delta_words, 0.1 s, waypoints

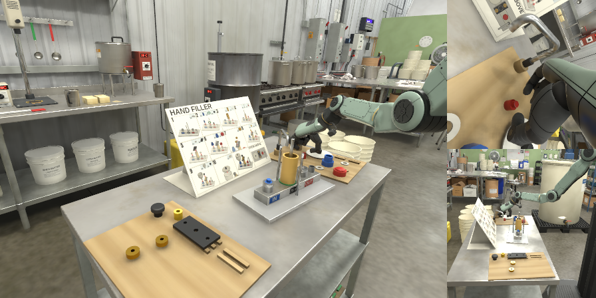R 371 397 1041, 18 94 29, -86 0 51, 26, tips 22 25 129, 22 88 130, 8 53 90, -13 48 80. Base. Camera 437, 1 36 93, 100 -3 0

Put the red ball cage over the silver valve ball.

R left 1 down 28 away 1 tipleft 1 close 9t500506500i500493500m499500500r500500500 B500500499
